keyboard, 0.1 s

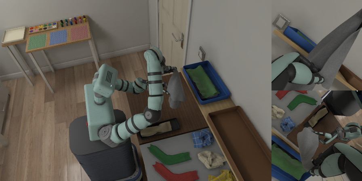R 133 893 886, 87 39 30, -44 89 13, 0, tips 11 35 105, 18 39 104, 2 39 106. L 106 1087 879, 57 5 -82, -82 1 -57, 0, tips 12 -37 105, 18 -43 106, 3 -40 106. Base. Camera 2262, -7 76 64, 100 9 0

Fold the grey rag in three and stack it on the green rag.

R> s2 i3 e3 j1 L> d1 r1 w3 i1 e1
